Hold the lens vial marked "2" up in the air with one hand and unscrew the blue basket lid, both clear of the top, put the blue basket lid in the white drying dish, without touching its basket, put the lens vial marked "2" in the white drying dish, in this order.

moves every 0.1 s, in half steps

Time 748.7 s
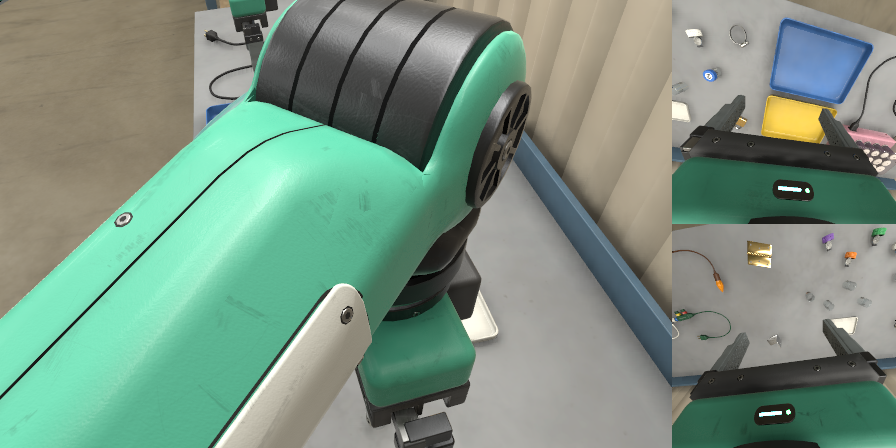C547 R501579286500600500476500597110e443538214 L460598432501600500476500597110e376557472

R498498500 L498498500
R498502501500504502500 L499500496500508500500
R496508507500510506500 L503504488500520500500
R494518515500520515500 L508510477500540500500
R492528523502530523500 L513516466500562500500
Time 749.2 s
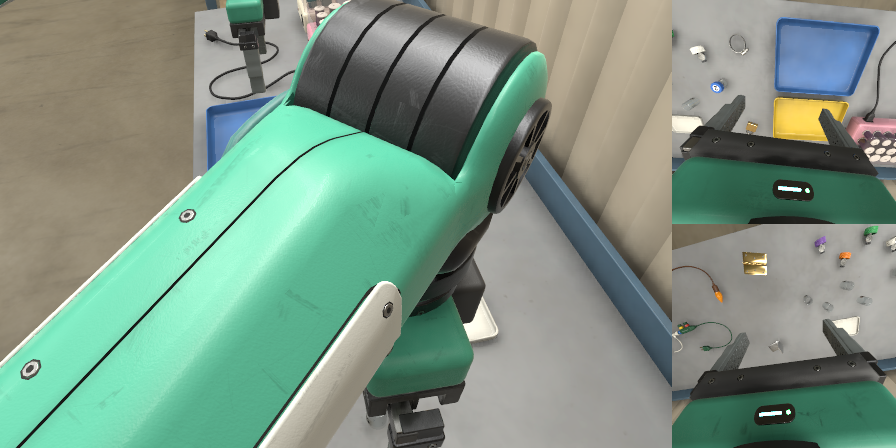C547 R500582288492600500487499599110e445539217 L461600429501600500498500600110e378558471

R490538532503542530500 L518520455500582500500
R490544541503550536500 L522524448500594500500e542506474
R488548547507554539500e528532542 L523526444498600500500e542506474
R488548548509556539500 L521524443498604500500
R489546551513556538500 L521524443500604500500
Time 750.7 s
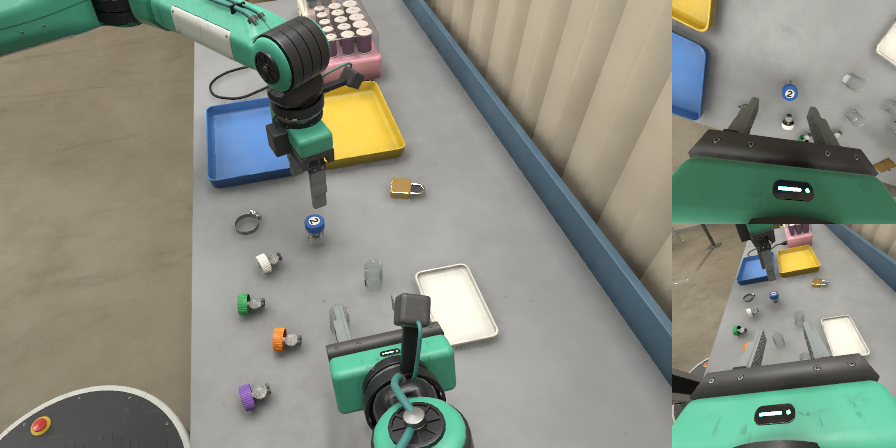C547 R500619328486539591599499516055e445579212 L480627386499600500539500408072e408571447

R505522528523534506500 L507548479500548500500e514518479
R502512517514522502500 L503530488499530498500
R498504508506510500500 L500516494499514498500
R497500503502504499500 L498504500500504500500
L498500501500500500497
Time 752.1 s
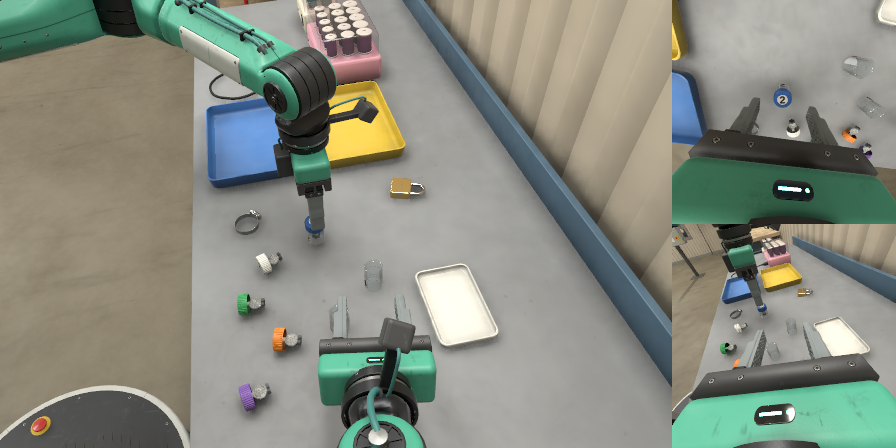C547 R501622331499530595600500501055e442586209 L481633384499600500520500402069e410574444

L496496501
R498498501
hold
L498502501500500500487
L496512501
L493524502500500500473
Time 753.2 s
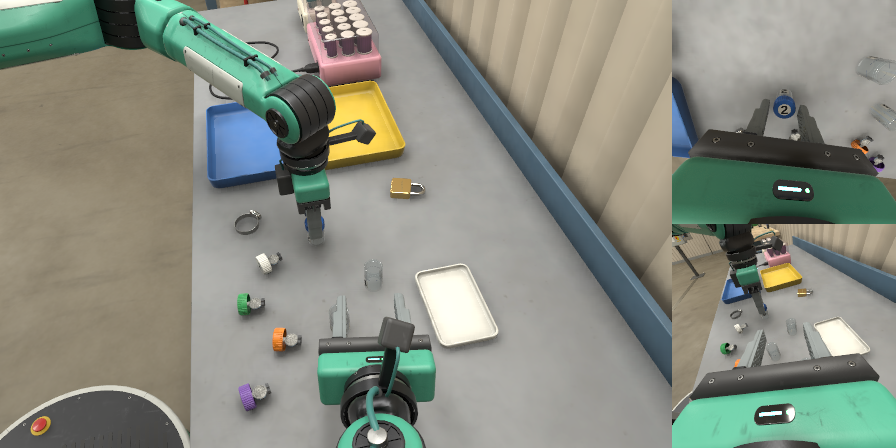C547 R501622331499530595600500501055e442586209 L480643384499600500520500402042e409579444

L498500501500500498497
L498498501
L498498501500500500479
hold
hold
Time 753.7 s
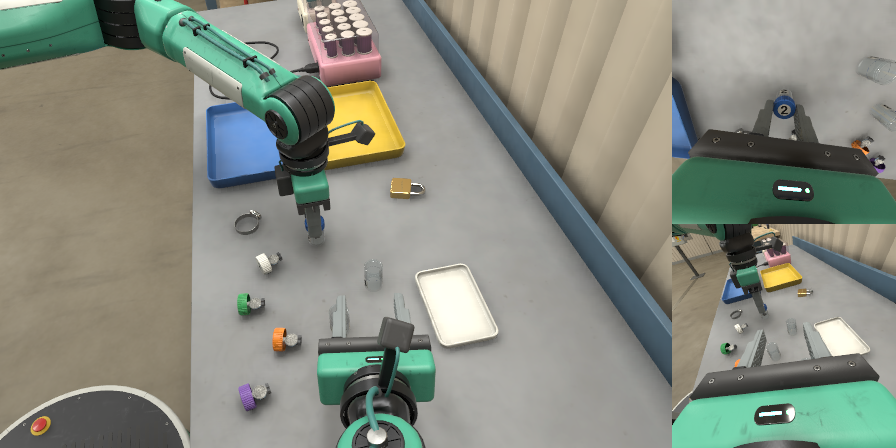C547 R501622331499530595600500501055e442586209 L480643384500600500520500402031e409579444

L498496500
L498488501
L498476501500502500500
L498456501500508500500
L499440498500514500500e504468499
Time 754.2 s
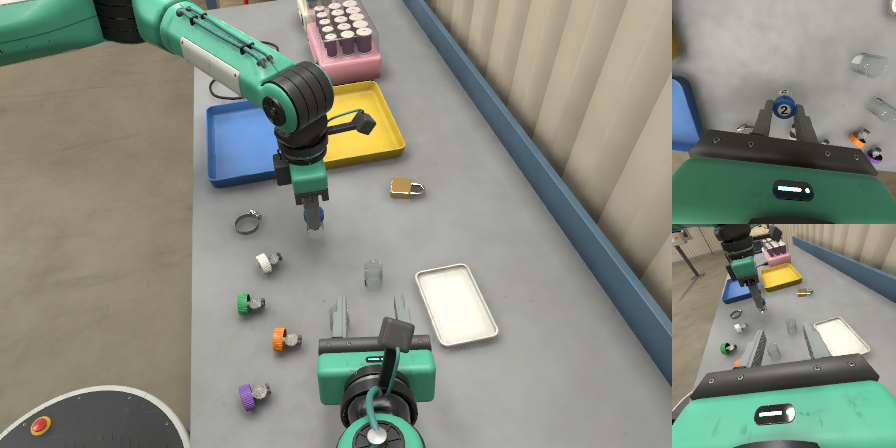C547 R501622331499530595600500501055e442586209 L480637384500600500516500401031e409577444

L503432486498520500500e511466490
L511432472500524500500e521466474
L521446452500528500500
L528464433500528500500
L534478422500528500500
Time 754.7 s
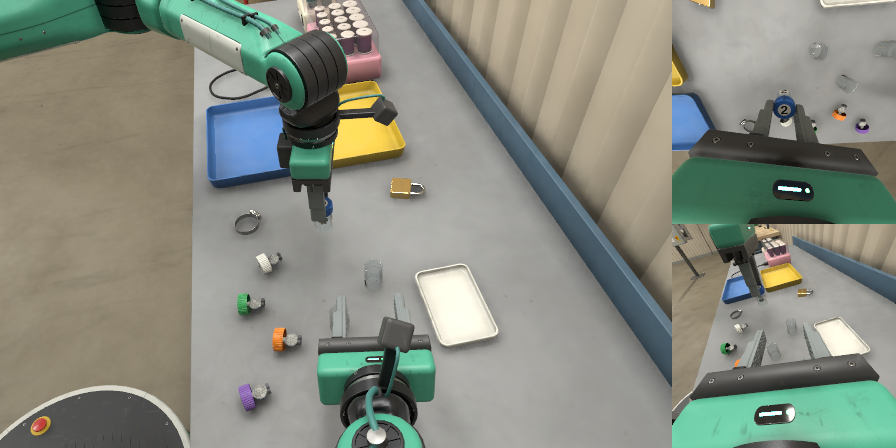C547 R501622331499530595600500501055e442586209 L486623372499600500492500400031e415569436

L536484414500528500500
L537486410500528498500e542490410
L537486410499528498500
L536486416499528498500
L532488424498526500500
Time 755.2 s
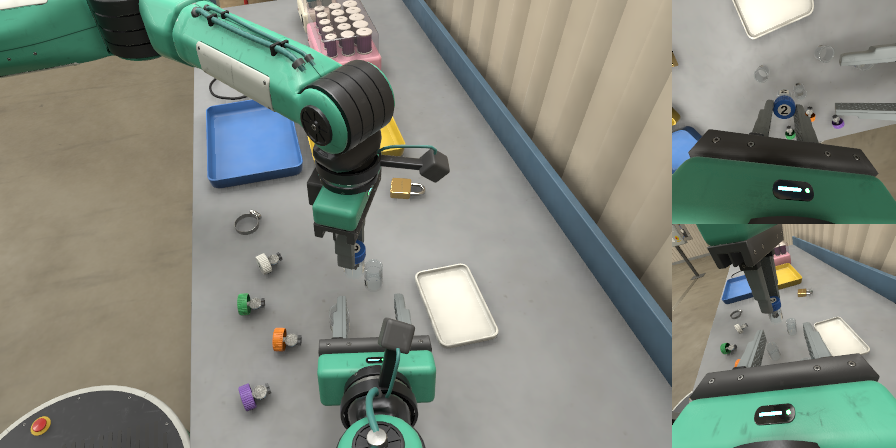C547 R501622331499530595600500501055e442586209 L497620348499600500466500406031e426567412

L524490440500520500500
L515492458500512498500
L507494479499506498500
L501496494
hold
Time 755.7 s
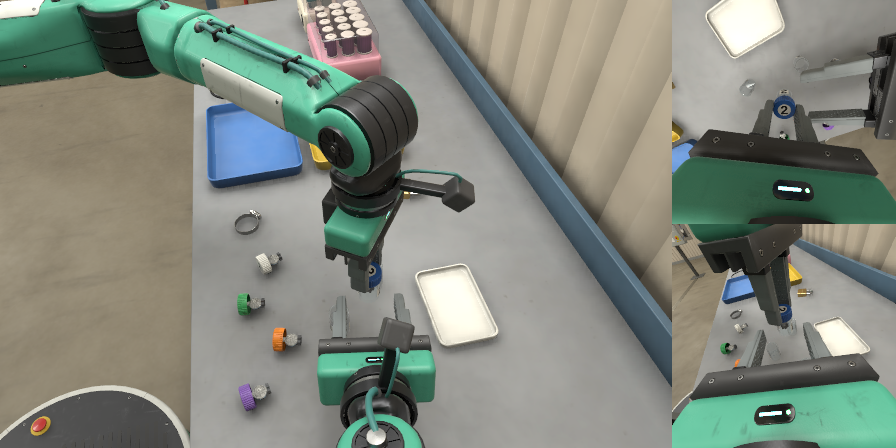C547 R501622331499530595600500501055e442586209 L500618340500600500458500409031e428566400

hold
hold
R497504512500500500494
R496512524500500500486
R497516536e515512531 L498498501500502500500
R497516543500500500496e519510538
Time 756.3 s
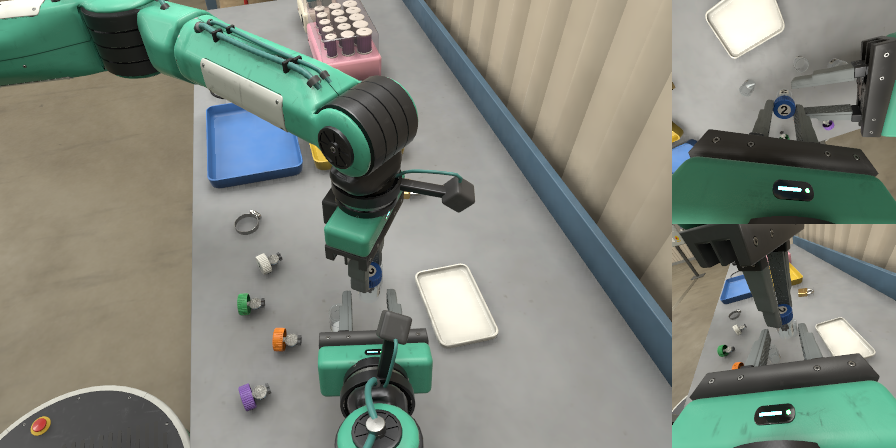C547 R500624336499530595600500501041e444588212 L500618340499600500458500409031e428566400

R497512536
R496508524
R497502512
hold
hold
R498498501500500500476
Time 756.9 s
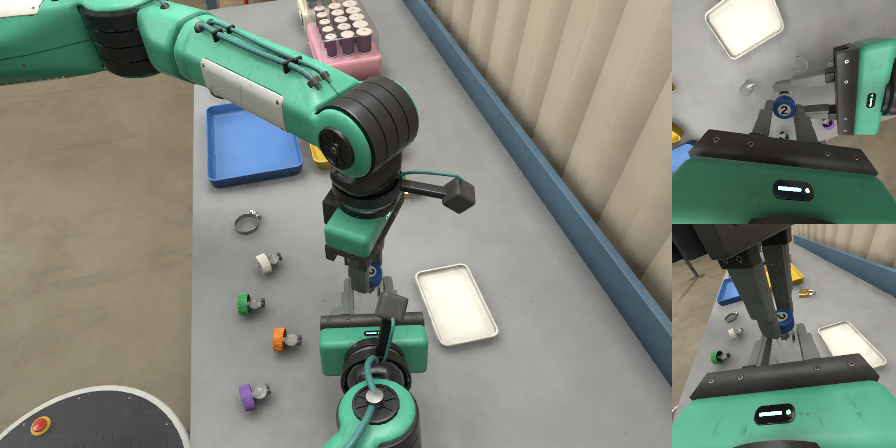C547 R500626341499530595600500501037e446589216 L500618340499600500457500410031e428566400

L497498503
hold
hold
hold
hold
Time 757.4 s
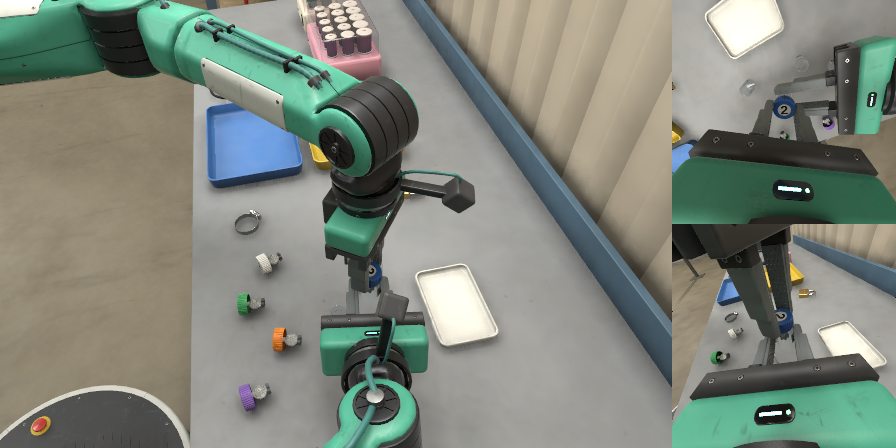C547 R501626341499530595600500501027e446589217 L500618340499600500457500410031e428566400

L498498501500494498500
L498498501500470498500
L498498501500442500500e504500493
L498498501500418500500
L498496500502402499500
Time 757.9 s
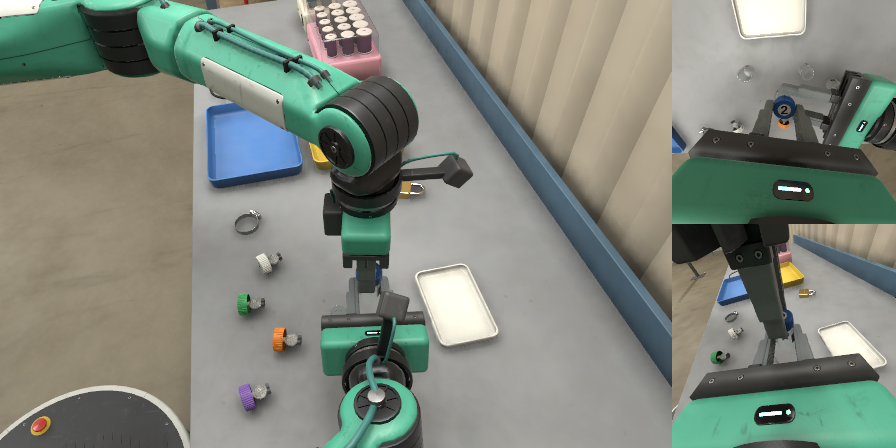C547 R501626341498530595600500502026e446589217 L500618340499600500504500400031e428566400

L498498500502394499500e502500492
L498498500502392500500
L498498501502392500500
L498498501502394499500e501500494
L500498502502394499500
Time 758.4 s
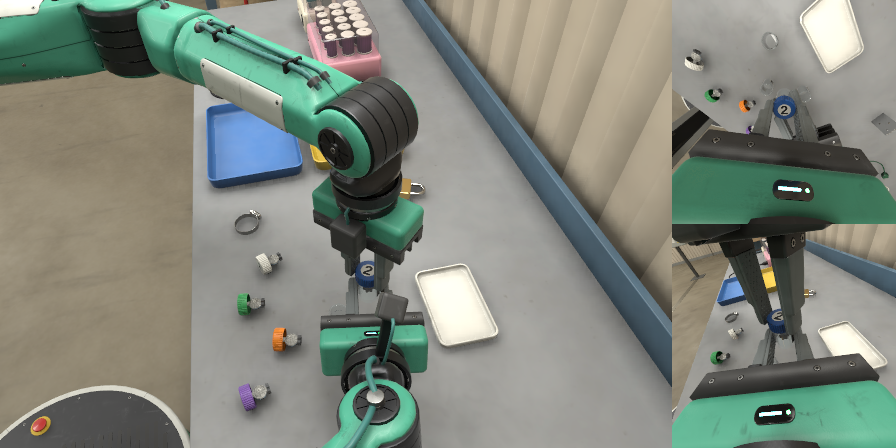C547 R500626341499530596600500502026e446589217 L501618339500600499587500450031e428566400

L500496502502394500500
L498498501502394500500e502500492
L497498503502394500500
L497498503502396500500
L497498503502394500500e502500492
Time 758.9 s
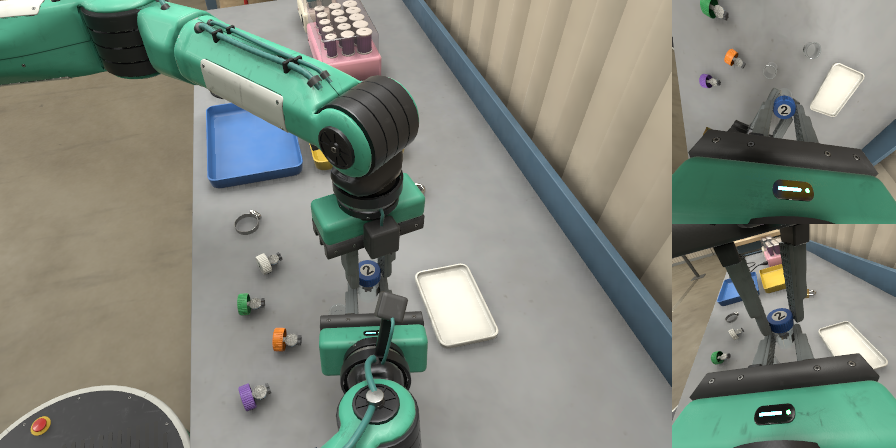C547 R500626341498530595600500502026e446589217 L501618339500600499589500545031e429566400

L497498503502392500500
L497496503502394500500
L497498503501394502500e502500490
L497498503501394502500
L495498503502394500500
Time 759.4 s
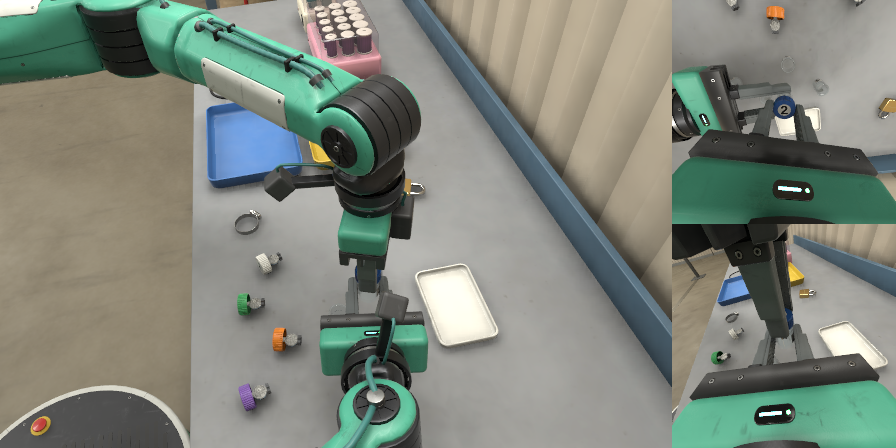C547 R500626341498530595600500502026e446589217 L501618340501600500509500600031e429566399

L495498503502394500500e501500494
L495498503501394502500
L495496503501396502500
R498498501 L493498502502396500500e501500494
L493498502500394500500
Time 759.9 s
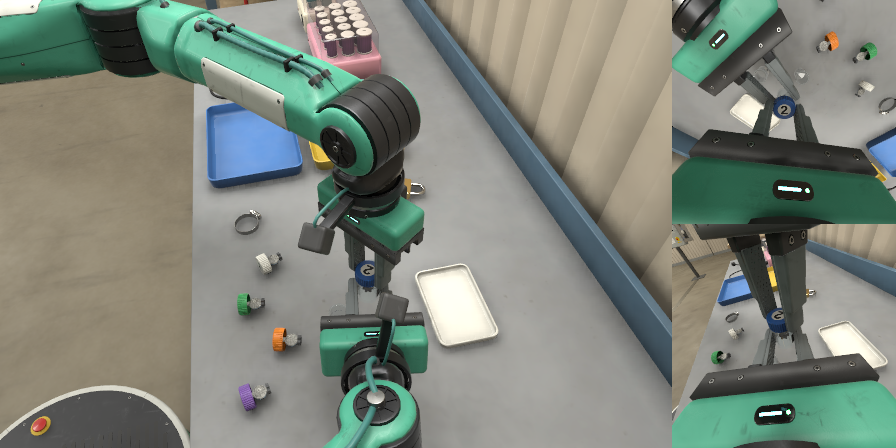C547 R500626341498530595600500502026e446589217 L501618340500600501422500562031e429566400

Re503504505 L494496500500394500500e501498494
L496498501500394500500
L496498501500394500500
L496498501500396500500e501502494
L496498501500410500500
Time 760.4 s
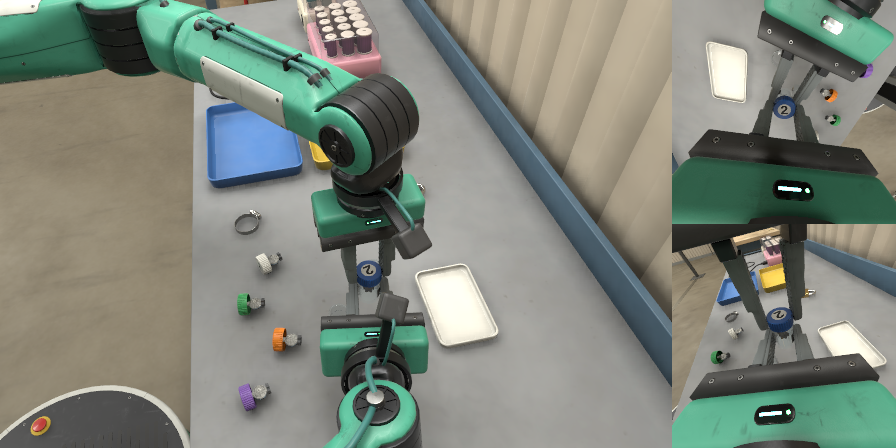C547 R501626341499530595600500501026e446589216 L501618340500600500405500470031e428566400

L496498501500428500510
L496498501500454500509
L498496501500478500500
hold
hold
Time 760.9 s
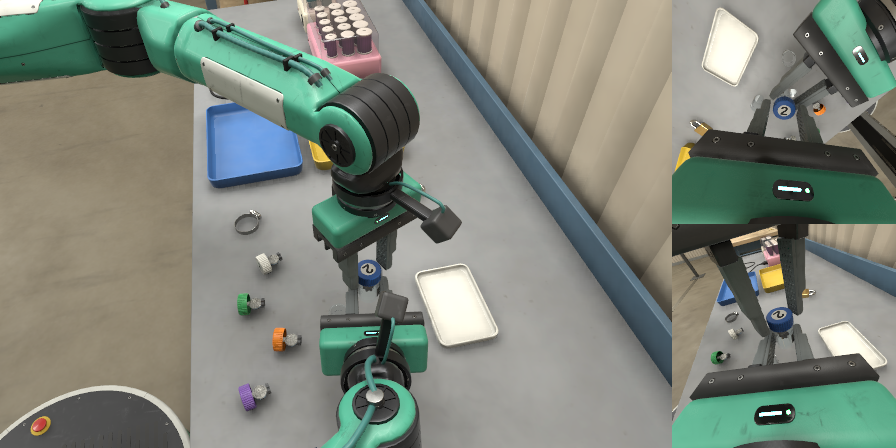C547 R500626341499530595600500501026e446589217 L501618340500600500418500443040e428566400

hold
hold
L498498501500532500500e502498492
L498498501500568500500
L496498501502594500500
Re503506505 L496500501502608500500e502498492
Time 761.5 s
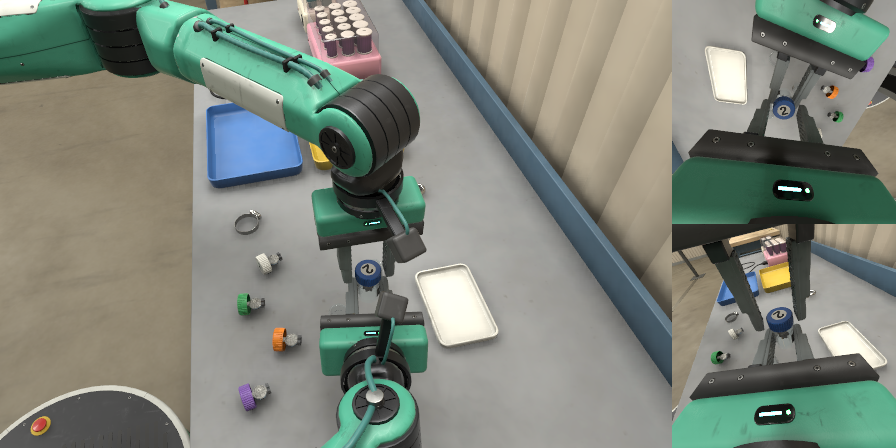C547 R500626341499530595600500501026e446589217 L501618340500600502400500494040e429566399

L498498501500614498500
L498496501500618498500
L498498501500620498500e500498498
L498500501500618498500
L498498501501618496500
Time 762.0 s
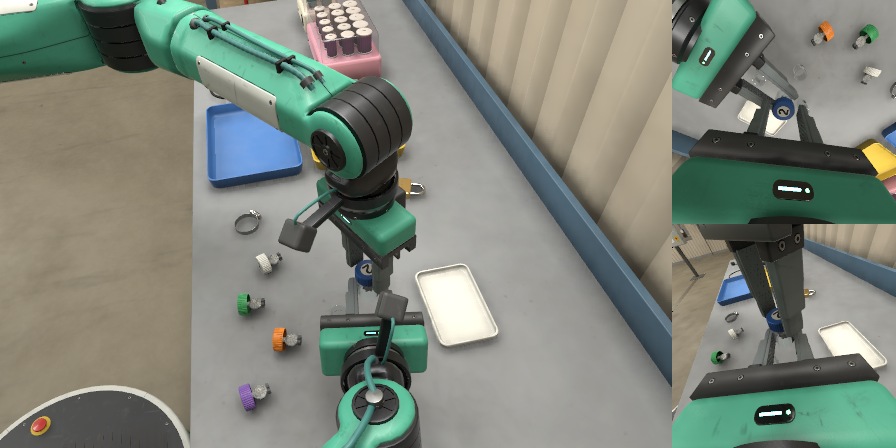C547 R500626341499530595600500501026e446589216 L501618340503600502450500587040e428565401

L498498501501618496500e498504508
L498498501500618498500
L496498501499618498500
L496500501499616498500e500508506
L498498501499616498500
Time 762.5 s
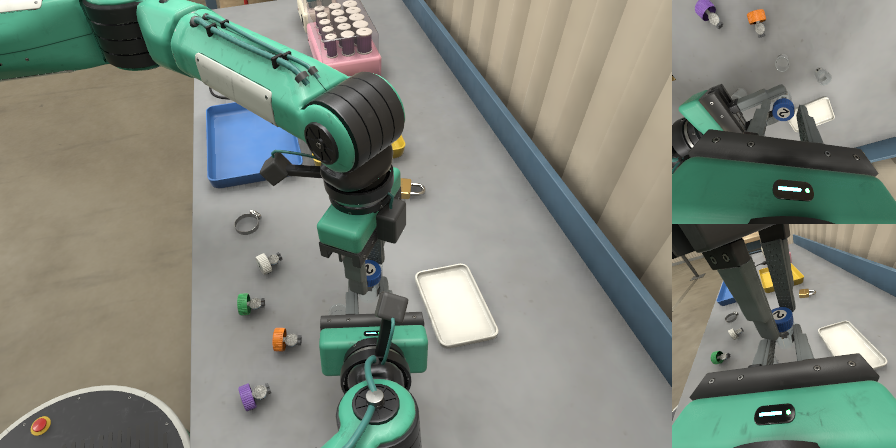C547 R500627341499530595600500501026e446589217 L501618340505600497555500583040e428566404

L498496500497618497500e500504500
L498498500497618497500
L498496501497618497500
L496498501496614499500e504504484
L496498501496600499500
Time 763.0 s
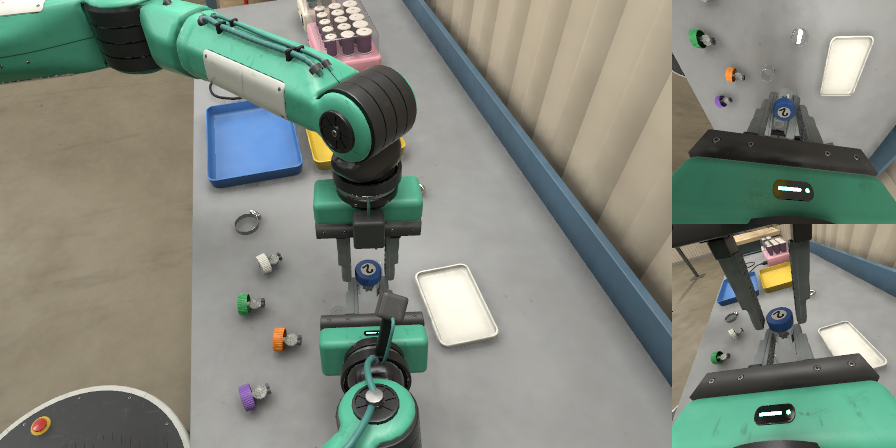C547 R500626341499530595600500501026e446589216 L501618340499600491600500491040e428567404

L496498501498582500500
L498498501498554500500
L498498501500530500478
L495498503500512500500
hold
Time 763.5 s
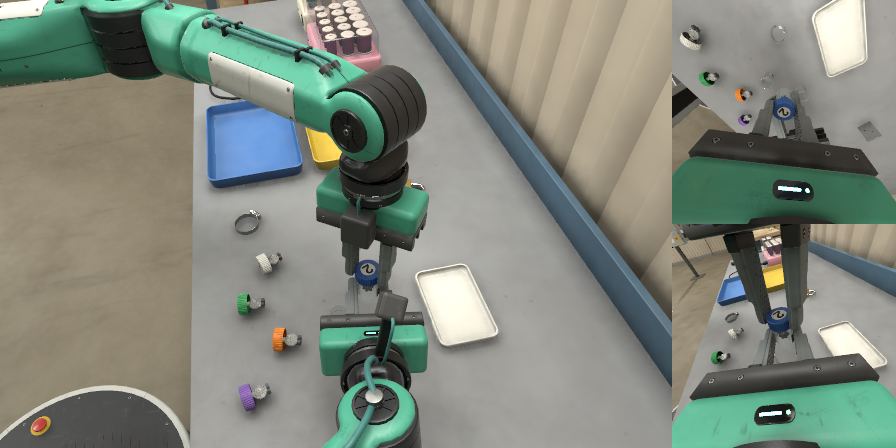C547 R500626341499530595600500501026e446589216 L501618340496600491590500456031e428568401

L498498501
L498498501500500500500
hold
L496498501500496500500
L498496501500468500500
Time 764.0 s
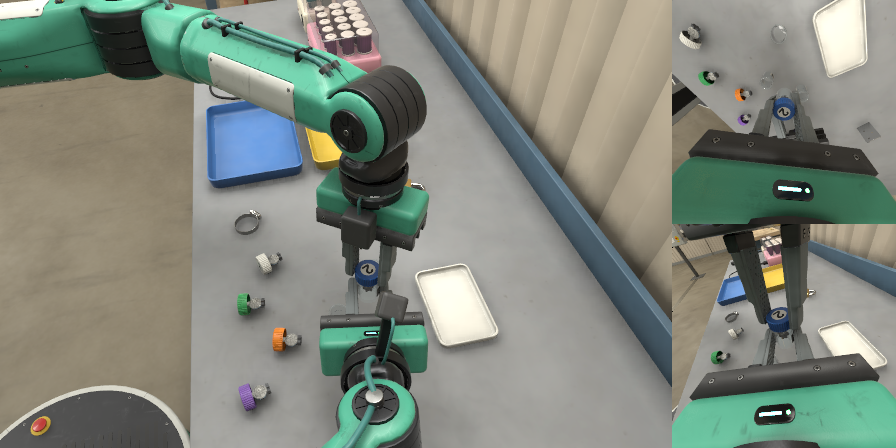C547 R500626341499530595600500502026e446589216 L501618340496600491592500460031e428568401

L498496501500436500500e498500508
L498498501500408500500
L498498501500390500500e499496512
L498498501502384500500
L498496501502382500500
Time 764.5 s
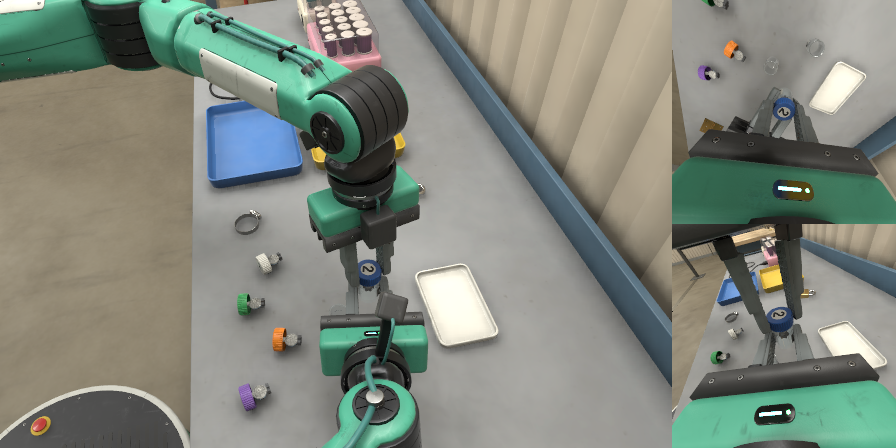C547 R500626341499530596600500501026e446589217 L501618340505600492586500550031e427567405

L498496501500380500500e502496500
L497496503500380500500
L497496503502380500500e501490488
L497498503502382500500
L498498501502382500500
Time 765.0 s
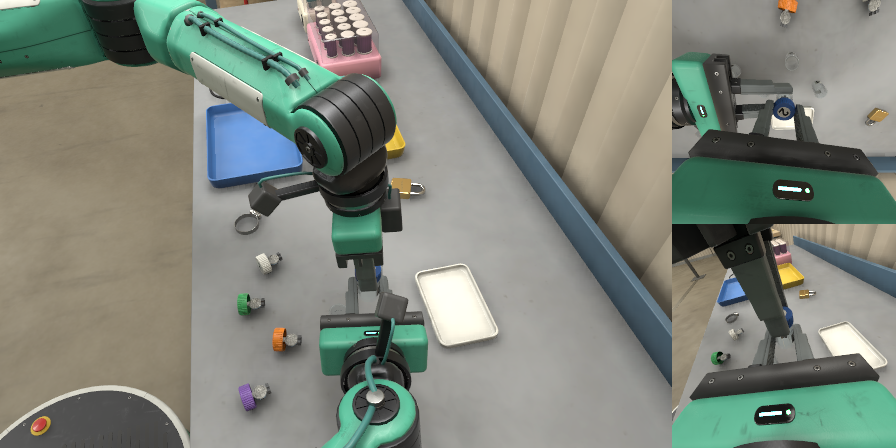C547 R500626341499530596600500501026e446589217 L501618340509600501492500600031e428565405

L498498501502380500500e503496472
L498498501502382500500
L495496503502382500500
L495496503502380500500e505496466
L495498503502380500500
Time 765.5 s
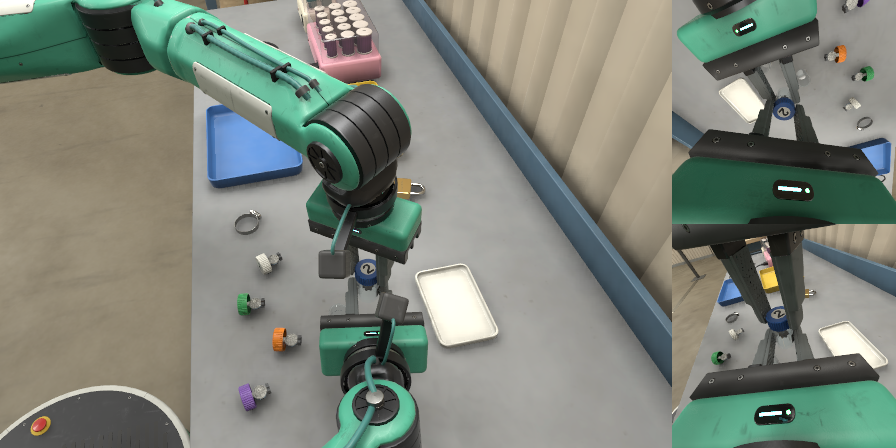C547 R500626341498530596600501501026e446589216 L501618340503600509407500536031e429564398

L496496501502382500500
L496494501502384500500
L498488501502400500500e501498473
L496486501502420500500
L496488501500454500500
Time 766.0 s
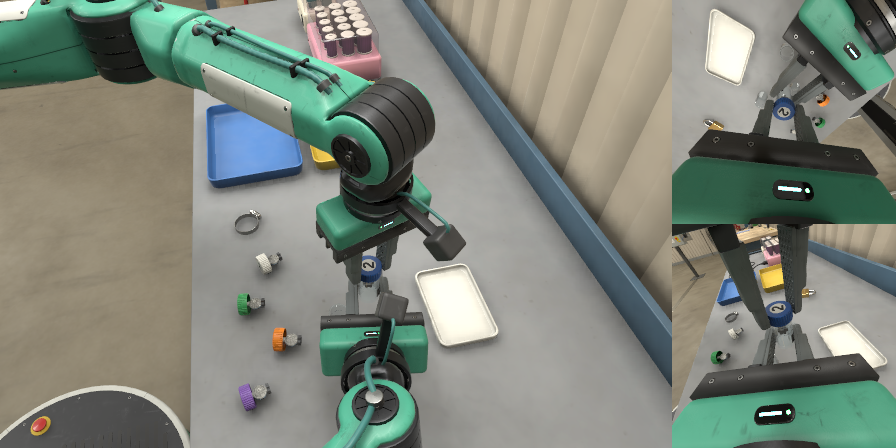C547 R500626341499530595600500501026e446590216 L501616340495599509414500449031e429564393

hold
L497500503500498500500
hold
L496496501
L496486501
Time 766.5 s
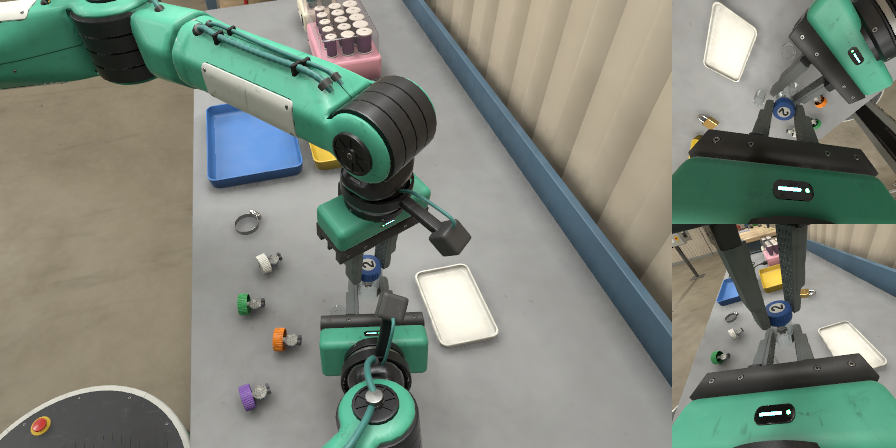C547 R500626341499530595600500501026e446589216 L501615340494599509416500446031e429564392

L498472501
L501456504497500497500
L505452505491500494500
L521474516479500486500
L539508524464500478500
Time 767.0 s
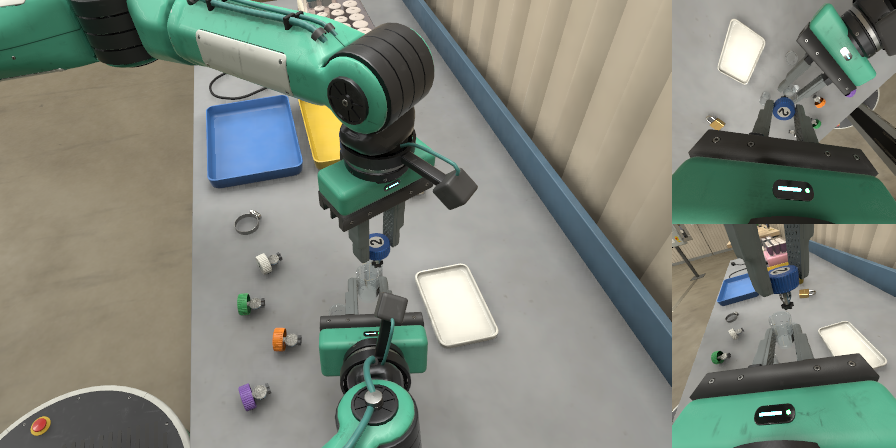C547 R500626341499530595600500501026e446589216 L504607342502600497416500446031e429561397

L555540535448500468500
L564558541440500462500e473588607
L567564544434500458500e465604596
L566562540434500458500
L559562536438498461500
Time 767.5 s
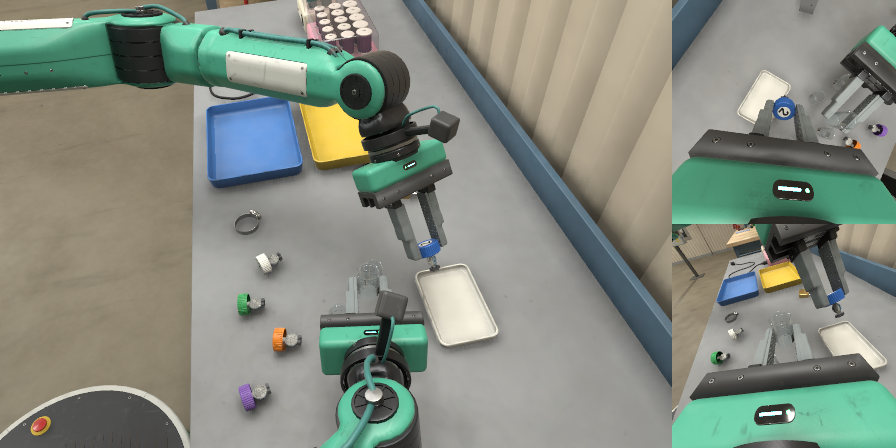C547 R500626341499530595600500501026e446589216 L522623352533577445415499447031e421584422

L551566534442498462500
L537572526447498466500
L524576519454498470500
L514566510465498477500
L507554506474498481500
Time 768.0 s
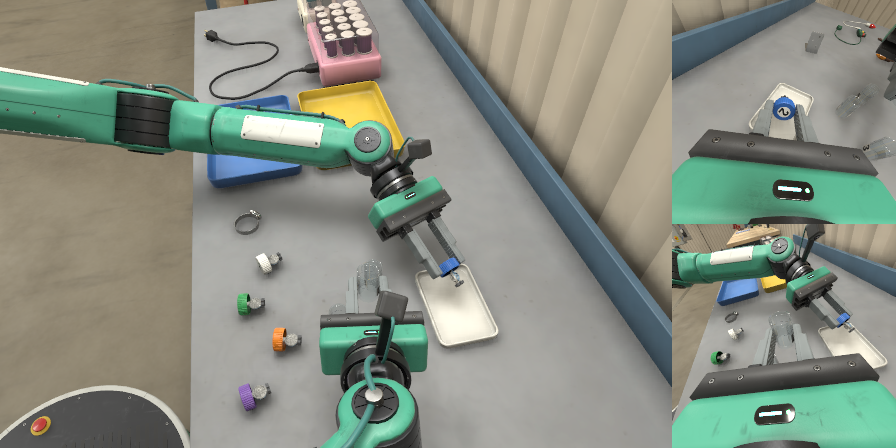C547 R500626341499530595600500501026e446589216 L531641357549537421415500447031e412613418

L503532503485498488500
L500514502493498496500
hold
hold
hold
hold
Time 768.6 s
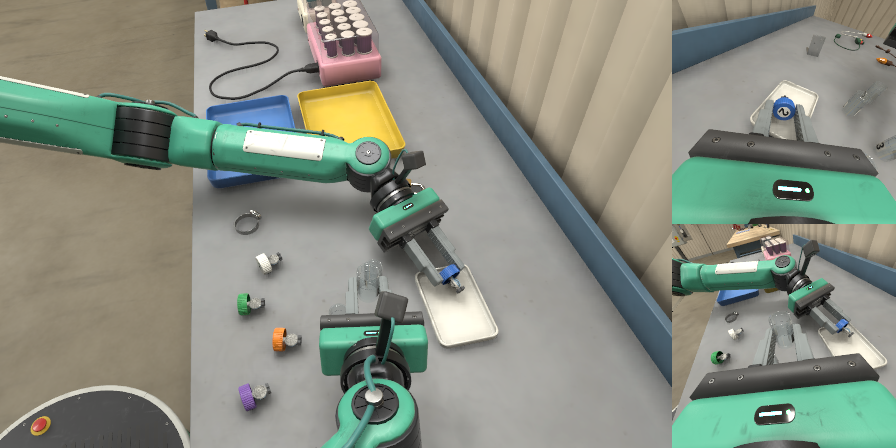C547 R500626341499530595600500501026e446589216 L531644357551532420416500446031e411618414

L496506499
R500498502 L496516499
R510500502 L496514501
R524502502498502500500 L497508503500500498511
R549506502496504499500
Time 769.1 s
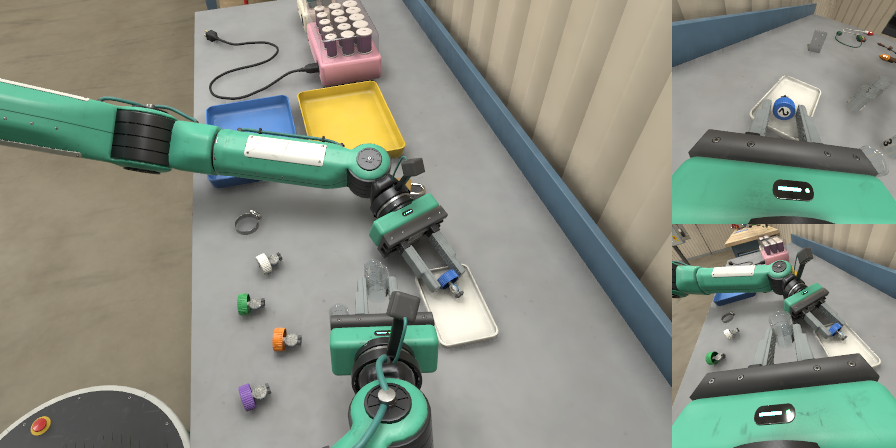C547 R505627341499531595600500501026e447590218 L531648357551531420416500446042e411619413

R571510504496506499500 L496498501
R585514505496506499500 L492492506
R591516507496508499500 L488486514
R581524506496508499500 L483474527
R565534504496506499500 L475460535e486494546
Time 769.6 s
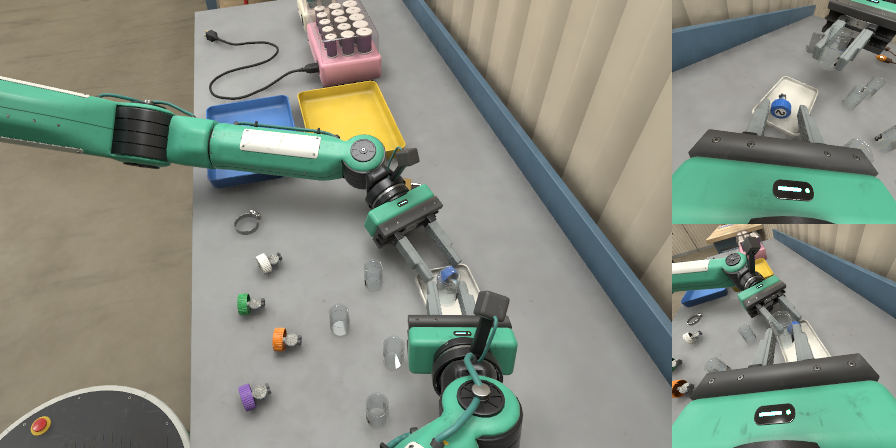C547 R527633342504534594600500495026e452593233 L529644361551532420416500446042e409620417

R545546503496504499500 L470446544e481490559
R526554503 L470434546e481486559
R514552502 L468432545e484482556
R506540500500502500500 L471432542
R500524500 L478448531
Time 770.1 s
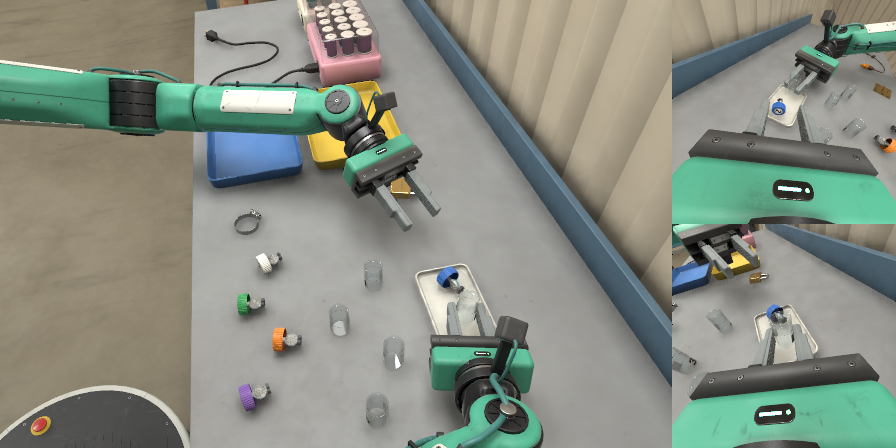C547 R534646343506535593600500494026e453600245 L522628373551532420416501446042e402616434

R500508500 L485466519
L492484508
R499500498 L498492501
hold
hold
hold
